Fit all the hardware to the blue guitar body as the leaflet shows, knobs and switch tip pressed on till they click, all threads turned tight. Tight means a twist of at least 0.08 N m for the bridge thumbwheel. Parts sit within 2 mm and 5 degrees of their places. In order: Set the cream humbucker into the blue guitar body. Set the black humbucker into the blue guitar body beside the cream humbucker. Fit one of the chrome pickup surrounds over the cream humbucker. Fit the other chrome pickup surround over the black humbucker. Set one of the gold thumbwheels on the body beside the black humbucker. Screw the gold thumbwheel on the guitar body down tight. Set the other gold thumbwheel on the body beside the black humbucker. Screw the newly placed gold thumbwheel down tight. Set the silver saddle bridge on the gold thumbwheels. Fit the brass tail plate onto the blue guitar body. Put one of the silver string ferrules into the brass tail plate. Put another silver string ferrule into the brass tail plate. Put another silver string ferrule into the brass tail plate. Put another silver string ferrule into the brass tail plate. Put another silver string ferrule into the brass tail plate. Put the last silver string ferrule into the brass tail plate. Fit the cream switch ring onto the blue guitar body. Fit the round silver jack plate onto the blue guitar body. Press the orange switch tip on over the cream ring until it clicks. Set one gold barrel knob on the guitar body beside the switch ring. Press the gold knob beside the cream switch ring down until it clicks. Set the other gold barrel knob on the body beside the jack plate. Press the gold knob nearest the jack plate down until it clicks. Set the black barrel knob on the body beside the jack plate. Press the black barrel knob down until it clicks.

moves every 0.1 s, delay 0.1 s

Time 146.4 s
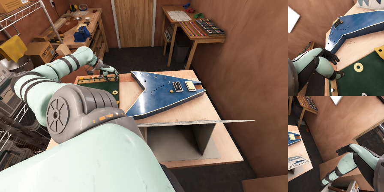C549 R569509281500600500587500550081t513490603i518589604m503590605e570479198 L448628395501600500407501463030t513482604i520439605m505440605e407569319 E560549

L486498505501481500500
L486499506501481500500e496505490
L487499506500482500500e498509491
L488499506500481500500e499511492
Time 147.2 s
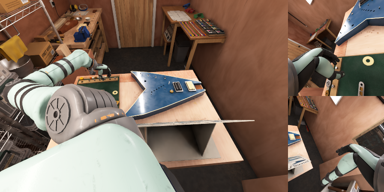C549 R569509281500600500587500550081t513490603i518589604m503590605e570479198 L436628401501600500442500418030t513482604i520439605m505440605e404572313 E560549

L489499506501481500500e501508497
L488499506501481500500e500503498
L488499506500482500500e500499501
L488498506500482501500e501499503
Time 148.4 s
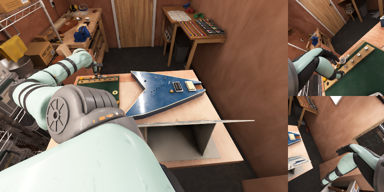C549 R569509281500600500587500550081t513490603i518589604m503590605e570479198 L419628410500600500524500403030t513482604i520439605m505440605e407574317 E560549

L489499507500482500500
L489498506500482501500
L489498506500481501500
L489499506500481500500
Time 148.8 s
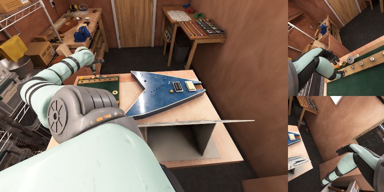C549 R569509281500600500587500550081t513490603i518589604m503590605e570479198 L414628414500600500550500413030t513482604i520439605m505440605e410575321 E560549

L488500506500482500500
L489501506500483501500
L490503505500484501500
L491506504500486501500
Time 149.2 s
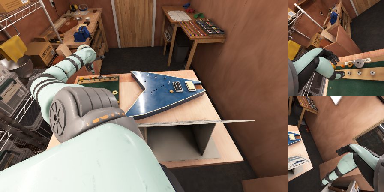C549 R569509281500600500587500550081t513490603i518589604m503590605e570479198 L408630417500600500572500430030t513482604i520439605m505440605e414576327 E560549

L494511503500489500500
L496514502500492500500
L498513501500495501500
L500510500
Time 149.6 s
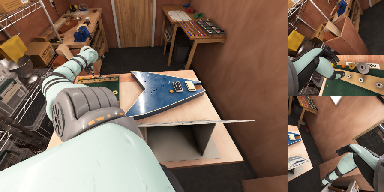C549 R569509281500600500587500550081t513490603i518589604m503590605e570479198 L406635418500600499582499442030t513482604i520439605m505440605e419579331 E560549

L501505499501500500500
L500500498
hold
hold
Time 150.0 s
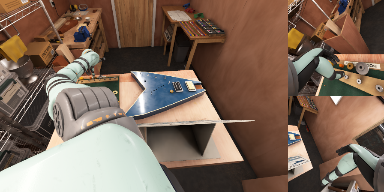C549 R569509281500600500587500550081t513490603i518589604m503590605e570479198 L405638418500600500582500443030t513482604i520439605m505440605e420580331 E560549

hold
hold
L503498503500497500500
L506499507500493500500
L507504508500493500500
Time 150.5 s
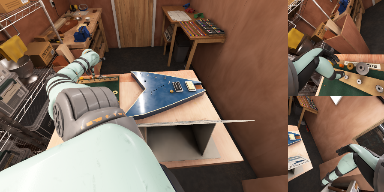C549 R569509281500600500587500550081t513490603i518589604m503590605e570479198 L406638420500600500584500445030t513482604i520439605m505440605e423580334 E560549

L506509506500494500500
L504510504500496500500
L503510502500497500500
L502509500
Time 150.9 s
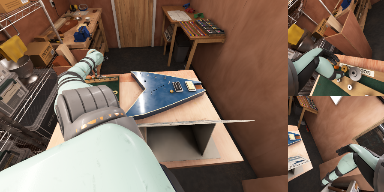C549 R569509281500600500587500550081t513490603i518589604m503590605e570479198 L408642423500600500588500452030t513482604i520439605m505440605e429583338 E560549

L501507499
L500505498
L500503498
hold
